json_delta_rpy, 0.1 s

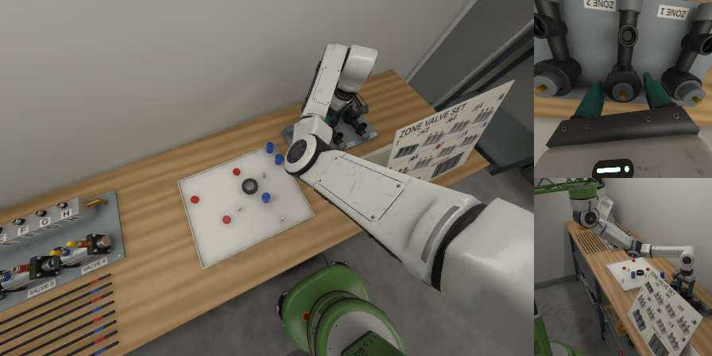R 792 -276 69, 0 1 -100, -21 98 1, 68. Base. Head -28 68. Camera 492 168 629, 33 -18 -93, -47 -88 0

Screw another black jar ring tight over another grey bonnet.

{"arm": {"position": {"x": 0.2, "y": 0.3, "z": 0.5}, "rotation": {"roll": 0.1, "pitch": 0.1, "yaw": 12.1}}}
